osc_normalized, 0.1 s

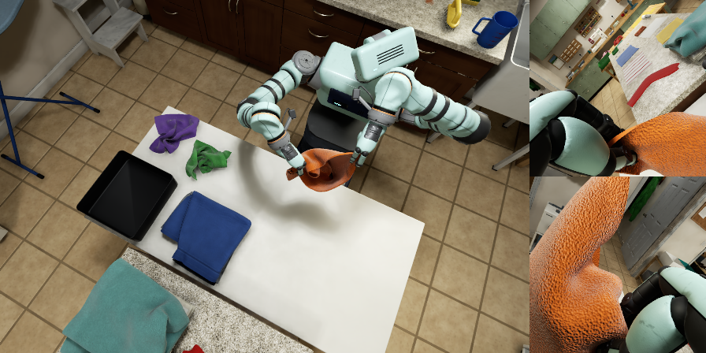R 554 -51 1181, -8 25 -96, 52 84 18, 6, tips 8 21 104, 18 38 104, 3 40 106. L 512 76 1293, 21 1 -98, -97 -8 -21, 0, tips 13 -34 104, 18 -42 106, 3 -42 105. Base. Camera 927 10 2014, -34 -16 -93, -45 89 1

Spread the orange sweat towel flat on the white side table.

[0.000, -0.009, 0.007, 0.000, 0.000, 0.000, 0.61, -0.006, -0.162, 0.031, 0.000, 0.158, 0.019, 0.001, 0.108, 0.013, 0.000, 0.000, 0.000, 0.000, 0.000, 0.000, 1.00, 0.000, 0.000, 0.000, 0.000, 0.000, 0.000, 0.000, 0.000, 0.000, 0.000, 0.000, 0.000]
